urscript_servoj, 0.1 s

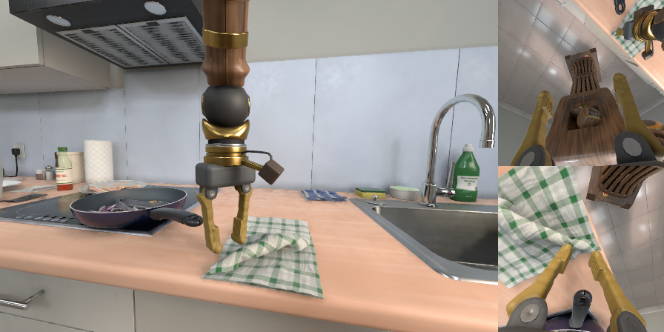R joints 145 -18 -14 117 40 -36 148, 413 -243 953, 0 -1 -100, 5 100 -1, 30. L joints 154 -2 61 77 -23 -88 59, 361 -48 1242, 0 1 -100, 0 -100 -1, 100. Torso joints 389. Camera 157 -61 1098, 74 -66 -9, -67 -75 1
servoj([2.5299, -0.3227, -0.2403, 2.0492, 0.7061, -0.6270, 2.5747]) # right
rq_move(179) # right
servoj([2.6876, -0.0344, 1.0639, 1.3465, -0.3961, -1.5329, 1.0356]) # left
rq_move(0) # left
set_torso([0.389])

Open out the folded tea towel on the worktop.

servoj([2.5226, -0.3013, -0.2291, 2.0322, 0.6674, -0.6228, 2.5077]) # right
rq_move(207) # right
servoj([2.6870, -0.0351, 1.0639, 1.3452, -0.3961, -1.5334, 1.0355]) # left
